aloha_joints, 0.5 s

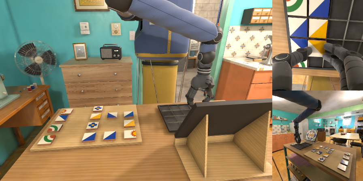R joints 91 -5 -111 110 -70 -7 -80, 482 218 908, 0 1 -100, 25 -97 -1, 28, tips 0 -26 176, 15 25 178, -15 25 178. Torso joints 818. Camera 1231 0 1296, -91 -15 -39, -16 99 -2
[1.585, -0.082, -1.938, 1.925, -1.216, -0.120, -1.405, 0.19, 0.000, -0.026, 0.176, 0.015, 0.025, 0.178, -0.015, 0.025, 0.178, 0.818]

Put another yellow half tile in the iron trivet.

[1.569, -0.085, -1.951, 1.914, -1.208, -0.135, -1.413, 0.09, 0.000, -0.013, 0.172, 0.015, 0.016, 0.175, -0.015, 0.014, 0.175, 0.818]
